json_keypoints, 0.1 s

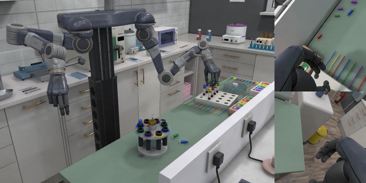R 379 -439 246, 0 0 -100, 92 -39 0, 45, tips 15 17 124, 24 77 125, 7 77 126, -10 40 66, -21 39 60. L 403 450 151, 1 0 -100, -96 26 -1, 29, tips 15 -24 124, 24 -69 125, 7 -69 125, -10 -40 66, -21 -39 59. Base. Camera 1278 -729 677, -75 54 -38, 59 80 -2
{"right": {"points": [378.8, -439.4, 365.8, 348.9, -426.2, 245.8, 408.9, -451.8, 245.8], "thumb": [15.0, 16.8, 124.1], "index": [23.7, 76.7, 125.0], "middle": [6.8, 77.4, 125.7], "ring": [-9.7, 40.3, 66.3], "little": [-21.1, 38.7, 60.1]}, "left": {"points": [401.8, 450.2, 271.2, 378.7, 456.2, 151.0, 426.4, 443.3, 151.4], "thumb": [14.9, -24.4, 124.5], "index": [23.9, -68.6, 125.3], "middle": [6.6, -69.0, 125.4], "ring": [-10.0, -40.1, 65.6], "little": [-21.2, -39.5, 59.1]}, "base": [0.0, 0.0, 0.000]}

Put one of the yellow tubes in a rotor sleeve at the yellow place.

{"right": {"points": [378.8, -439.0, 365.9, 348.7, -425.9, 246.0, 409.1, -451.7, 245.9], "thumb": [15.2, 16.7, 124.1], "middle": [6.8, 77.3, 125.7], "ring": [-9.7, 40.4, 66.3], "little": [-20.8, 38.6, 60.1]}, "left": {"points": [392.3, 472.1, 261.2, 369.0, 478.6, 141.1, 416.4, 465.8, 141.2], "thumb": [14.8, -24.5, 124.4], "index": [23.9, -69.2, 125.3], "middle": [6.6, -69.7, 125.4], "ring": [-10.1, -40.3, 65.3], "little": [-20.9, -39.5, 59.1]}, "base": [-0.1, -0.1, 0.000]}
